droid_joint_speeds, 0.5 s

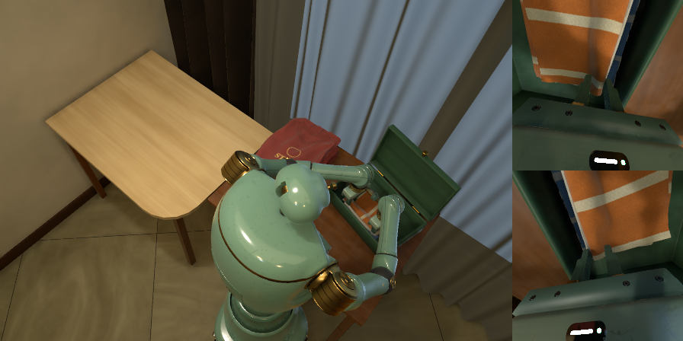R joints 48 10 -50 75 77 -120 -6, 506 -86 62, 2 1 -100, 100 0 2, 26. L joints 48 8 -50 74 76 -120 -5, 504 71 62, 2 -1 -100, -100 0 -2, 24. Torso joints 369. Base. Camera -325 -385 1615, 31 44 -84, 83 -56 2

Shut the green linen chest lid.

[0.07, 0.07, 0.02, 0.27, 0.28, -0.32, 0.31, 0.75, 0.06, 0.07, 0.02, 0.27, 0.28, -0.34, 0.32, 0.76, 0.000, 0.000, 0.000, 0.000]
